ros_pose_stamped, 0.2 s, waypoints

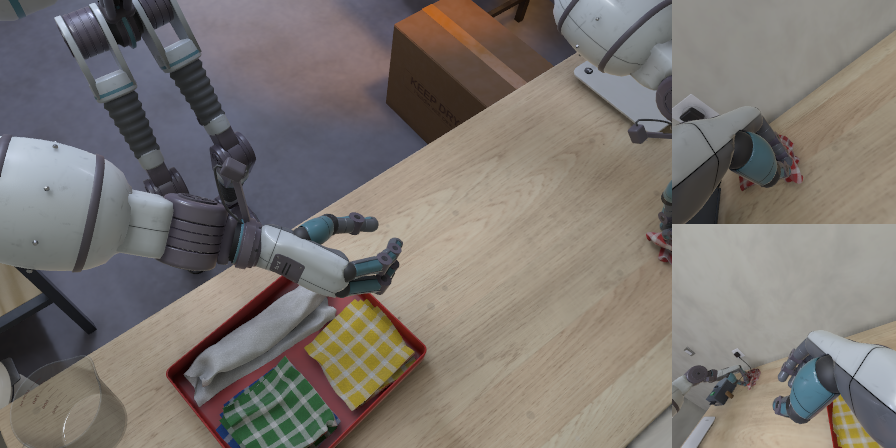R 787 37 1086, 0 91 -40, 100 0 -1, 26, tips 21 35 153, 30 81 155, 6 81 155. L 997 528 913, 0 0 -100, -100 8 0, 0, tips 20 -51 153, 28 -62 154, 6 -65 154. Base. Camera 1067 -233 1790, -41 29 -87, 58 81 0
right_pose: {position: {x: 0.7866, y: 0.0367, z: 1.0864}, orientation: {x: -0.594, y: -0.591, z: -0.383, w: 0.389}}
right_gripper: {position: 0.0261}
right_thumb: {thumb_x: 0.0209, thumb_y: 0.0345, thumb_z: 0.1534}
right_index: {index_x: 0.0298, index_y: 0.0811, index_z: 0.1545}
right_middle: {middle_x: 0.0056, middle_y: 0.0811, middle_z: 0.1549}
left_pose: {position: {x: 0.9966, y: 0.5282, z: 0.9132}, orientation: {x: -0.678, y: 0.735, z: 0.000, w: 0.002}}
left_gripper: {position: 0.0000}
left_thumb: {thumb_x: 0.0199, thumb_y: -0.0515, thumb_z: 0.1526}
left_index: {index_x: 0.0283, index_y: -0.0625, index_z: 0.1540}
left_middle: {middle_x: 0.0059, middle_y: -0.0650, middle_z: 0.1540}
base: {forward: 0.0000, left: 0.0000, turn_left: 0.000}

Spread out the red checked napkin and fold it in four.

right_pose: {position: {x: 0.7869, y: 0.0368, z: 1.0861}, orientation: {x: -0.594, y: -0.591, z: -0.383, w: 0.389}}
right_gripper: {position: 0.0257}
right_thumb: {thumb_x: 0.0210, thumb_y: 0.0345, thumb_z: 0.1534}
left_pose: {position: {x: 0.9947, y: 0.5260, z: 0.9253}, orientation: {x: -0.678, y: 0.735, z: 0.003, w: -0.003}}
left_thumb: {thumb_x: 0.0254, thumb_y: -0.0838, thumb_z: 0.1379}
left_index: {index_x: 0.0289, index_y: -0.0422, index_z: 0.1441}
left_middle: {middle_x: 0.0068, middle_y: -0.0544, middle_z: 0.1484}
base: {forward: 0.0001, left: 0.0000, turn_left: 0.000}
